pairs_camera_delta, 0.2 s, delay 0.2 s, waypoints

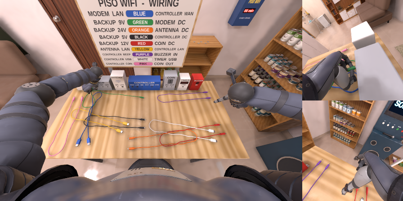R 421 1 565, -3 27 96, 100 -8 6, 72, tips 15 -12 123, 15 106 124, 6 43 74, -10 40 66, -21 39 60. L -447 -77 778, -5 44 90, 97 -20 15, 0, tips 16 -38 104, 18 -57 108, 6 -45 63, -10 -43 56, -22 -42 51. Base. Head 0 54. Camera 623, 0 -58 -81

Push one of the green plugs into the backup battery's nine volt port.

R: position x=+0 y=+0 z=-1 rotation rx=+0.0 ry=-0.3 rz=-0.4 grip=-1 thumb thumb_x=+0 thumb_y=+0 thumb_z=+0 index index_x=+0 index_y=+0 index_z=+0 middle middle_x=+0 middle_y=+0 middle_z=+0 ring ring_x=+0 ring_y=+0 ring_z=+0 little little_x=+0 little_y=+0 little_z=+0 | L: position x=+0 y=+18 z=-18 rotation rx=-0.1 ry=+0.1 rz=-0.1 thumb thumb_x=+2 thumb_y=-10 thumb_z=-4 index index_x=+3 index_y=+13 index_z=-8 middle middle_x=+0 middle_y=+1 middle_z=+1 ring ring_x=+0 ring_y=+0 ring_z=+0 little little_x=+1 little_y=+1 little_z=+1 | base forward=+0 left=+0 turn_left=+0.0 | head pan=+0.1 tilt=+0.0
